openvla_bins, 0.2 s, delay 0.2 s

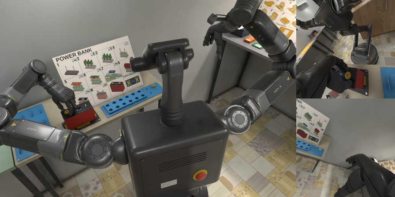R 273 -210 847, 2 74 67, -27 -65 72, 96, tips 15 -12 123, 21 106 124, 4 106 125, -13 107 122, -28 104 102. L -375 57 922, 2 74 67, -94 -21 26, 29, tips 15 -25 124, 23 -68 125, 6 -68 125, -10 -40 66, -21 -39 60. Base. Camera 761, -2 -74 -67

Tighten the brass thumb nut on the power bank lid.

128 128 128 128 128 128 255 128 128 128 128 128 128 128 128 128 128 128 128 128 128 128 128 128 128 128 65 71 76 128 128 128 128 128 128 128 128 128 128 128 128 128 128 128 128 128 128
